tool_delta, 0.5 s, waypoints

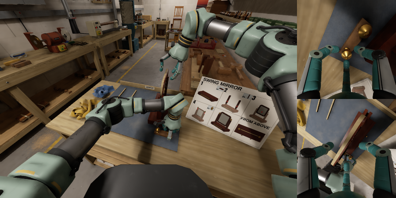R 114 271 527, -30 95 9, 92 31 -25, 73, tips 0 -45 147, 38 22 146, -39 23 146. L 123 552 328, -1 100 -1, -71 0 71, 44, tips 0 30 146, 26 -15 146, -26 -15 146. Base. Head 0 41. Camera 602, 0 66 75, 100 0 0

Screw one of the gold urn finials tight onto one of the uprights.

R500500500500500500501t500499500i500500500m500500500 L500500501500500500489t500493500i495503500m505503500 B500500500
